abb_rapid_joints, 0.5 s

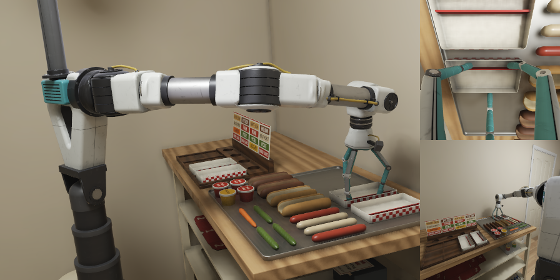R joints 91 69 -106 52 -76 76 40, 550 -611 24, 4 7 -100, -52 85 4, 96, tips 0 -54 199, 47 27 199, -48 27 200. Torso joints 388. Base. Camera -560 -1188 504, 66 71 -23, 71 -69 -10
MoveAbsJ [91.0,68.9,-106.0,52.2,-75.9,76.2,40.1], vmax, fine, tool0;
g_MoveTo 96.0;
Set_thumb [0.0,-54.3,199.4];
Set_index [46.9,26.7,199.3];
Set_middle [-47.7,27.1,199.8];
Set_torso [388.1];
Set_base [0.0,0.0,0.0];

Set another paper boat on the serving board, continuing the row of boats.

MoveAbsJ [91.0,68.9,-106.0,52.2,-75.9,76.1,40.1], vmax, fine, tool0;
g_MoveTo 78.1;
Set_thumb [0.0,-45.0,198.4];
Set_index [36.2,21.0,198.3];
Set_middle [-37.4,22.0,198.8];
Set_base [0.0,0.1,0.0];
